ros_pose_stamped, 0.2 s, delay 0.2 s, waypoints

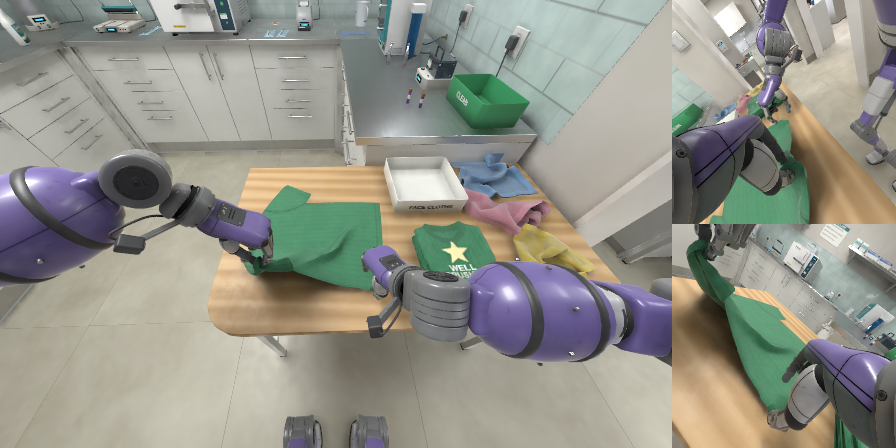R 369 -79 851, 11 3 -99, 94 31 11, 29, tips 15 15 125, 15 76 125, 6 44 74, -10 40 66. L 374 149 932, -1 0 -100, -3 100 0, 0, tips 16 -38 123, 17 -54 124, 7 -45 63, -10 -43 56. Base. Head 0 52. Camera 157 0 1319, 62 0 -78, 0 -100 0
right_pose: {position: {x: 0.3693, y: -0.0788, z: 0.8505}, orientation: {x: 0.586, y: 0.808, z: 0.042, w: 0.035}}
right_gripper: {position: 0.0295}
right_thumb: {thumb_x: 0.0152, thumb_y: 0.0153, thumb_z: 0.1245}
right_index: {index_x: 0.0152, index_y: 0.0757, index_z: 0.1255}
right_middle: {middle_x: 0.0062, middle_y: 0.0438, middle_z: 0.0740}
right_ring: {ring_x: -0.0098, ring_y: 0.0397, ring_z: 0.0660}
left_pose: {position: {x: 0.3737, y: 0.1494, z: 0.9325}, orientation: {x: 0.017, y: -1.000, z: 0.000, w: 0.003}}
left_gripper: {position: 0.0000}
left_thumb: {thumb_x: 0.0158, thumb_y: -0.0377, thumb_z: 0.1226}
left_index: {index_x: 0.0171, index_y: -0.0538, index_z: 0.1235}
left_middle: {middle_x: 0.0066, middle_y: -0.0446, middle_z: 0.0628}
left_ring: {ring_x: -0.0100, ring_y: -0.0432, ring_z: 0.0558}
base: {forward: 0.0000, left: 0.0000, turn_left: 0.000}
head: {pan: -0.002, tilt: 0.902}

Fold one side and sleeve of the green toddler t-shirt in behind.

right_pose: {position: {x: 0.3680, y: -0.0727, z: 0.8366}, orientation: {x: 0.627, y: 0.775, z: 0.060, w: 0.050}}
right_gripper: {position: 0.0236}
right_thumb: {thumb_x: 0.0152, thumb_y: 0.0193, thumb_z: 0.1245}
right_index: {index_x: 0.0152, index_y: 0.0707, index_z: 0.1255}
right_middle: {middle_x: 0.0059, middle_y: 0.0438, middle_z: 0.0741}
left_pose: {position: {x: 0.3737, y: 0.1495, z: 0.9326}, orientation: {x: 0.017, y: -1.000, z: 0.000, w: 0.003}}
left_gripper: {position: 0.0002}
left_thumb: {thumb_x: 0.0160, thumb_y: -0.0436, thumb_z: 0.1205}
left_index: {index_x: 0.0174, index_y: -0.0485, index_z: 0.1214}
left_middle: {middle_x: 0.0065, middle_y: -0.0438, middle_z: 0.0634}
left_ring: {ring_x: -0.0108, ring_y: -0.0427, ring_z: 0.0556}
base: {forward: -0.0001, left: -0.0002, turn_left: 0.000}
